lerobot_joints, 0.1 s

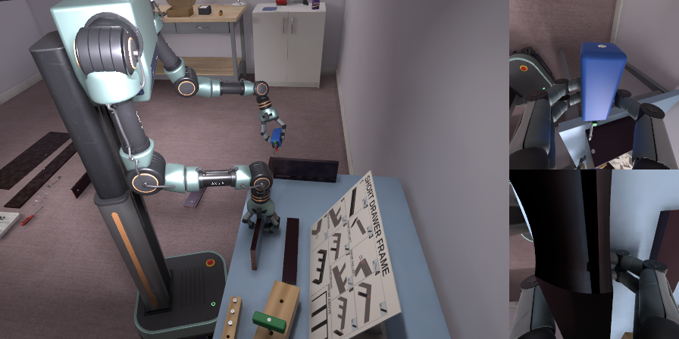R joints -5 -1 88 -1 -83 19, 379 -231 859, 0 0 -100, 95 -32 0, 9, tips 0 -14 128, 12 12 130, -12 12 130. L joints 15 12 65 34 -69 149, 540 265 895, 24 -33 -91, 89 -29 34, 35, tips 0 29 146, 12 -23 144, -12 -23 144. Torso joints 935. Base. Camera 269 -948 1693, 10 78 -62, 99 -17 -4
{"right_j1.pos": -5.0, "right_j2.pos": -0.9, "right_j3.pos": 87.6, "right_j4.pos": -1.0, "right_j5.pos": -82.7, "right_j6.pos": 18.9, "right_grip.pos": 7, "right_thumb_x.pos": 0.0, "right_thumb_y.pos": -14.2, "right_thumb_z.pos": 128.3, "right_index_x.pos": 11.5, "right_index_y.pos": 12.1, "right_index_z.pos": 129.7, "right_middle_x.pos": -11.5, "right_middle_y.pos": 12.1, "right_middle_z.pos": 129.6, "left_j1.pos": 14.9, "left_j2.pos": 12.2, "left_j3.pos": 65.1, "left_j4.pos": 33.9, "left_j5.pos": -68.9, "left_j6.pos": 148.8, "left_grip.pos": 28, "left_thumb_x.pos": 0.0, "left_thumb_y.pos": 29.1, "left_thumb_z.pos": 146.1, "left_index_x.pos": 11.5, "left_index_y.pos": -23.0, "left_index_z.pos": 144.1, "left_middle_x.pos": -11.5, "left_middle_y.pos": -22.9, "left_middle_z.pos": 144.1, "t1.pos": 935.4, "forward.pos": 0.0, "left.pos": 0.0, "turn_left.pos": 0.0}

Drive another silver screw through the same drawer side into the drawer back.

{"right_j1.pos": -4.4, "right_j2.pos": -0.8, "right_j3.pos": 83.6, "right_j4.pos": -0.8, "right_j5.pos": -81.3, "right_j6.pos": 18.9, "right_grip.pos": 0, "right_thumb_x.pos": 0.0, "right_thumb_y.pos": 7.0, "right_thumb_z.pos": 112.8, "right_index_x.pos": 11.5, "right_index_y.pos": -8.7, "right_index_z.pos": 117.4, "right_middle_x.pos": -11.5, "right_middle_y.pos": -7.7, "right_middle_z.pos": 118.1, "left_j1.pos": 15.1, "left_j2.pos": 12.2, "left_j3.pos": 65.3, "left_j4.pos": 33.7, "left_j5.pos": -69.3, "left_j6.pos": 149.1, "left_grip.pos": 16, "left_thumb_x.pos": 0.0, "left_thumb_y.pos": -12.0, "left_thumb_z.pos": 127.1, "left_index_x.pos": 11.5, "left_index_y.pos": 9.8, "left_index_z.pos": 128.0, "left_middle_x.pos": -11.5, "left_middle_y.pos": 9.9, "left_middle_z.pos": 127.3, "t1.pos": 933.9, "forward.pos": 0.0, "left.pos": 0.0, "turn_left.pos": 0.0}
